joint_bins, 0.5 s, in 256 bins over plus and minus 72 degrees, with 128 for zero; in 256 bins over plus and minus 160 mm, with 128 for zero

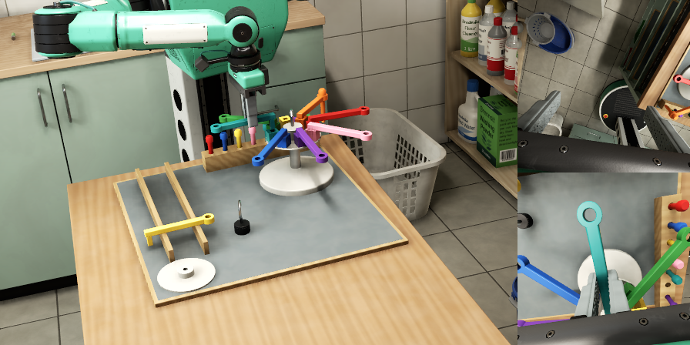R joints 106 39 -101 109 -79 85 -14, 539 -147 1037, 1 0 -100, -99 12 -1, 13. L joints 131 52 -108 91 -65 104 -142, 568 348 1238, 0 0 -100, 0 -100 0, 110. Torso joints 626. Base. Camera 2109 -820 1794, -81 35 -46, 44 89 -9

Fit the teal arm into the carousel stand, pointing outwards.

126 128 127 128 126 126 129 0 128 128 128 128 128 128 128 255 128 128 128 128
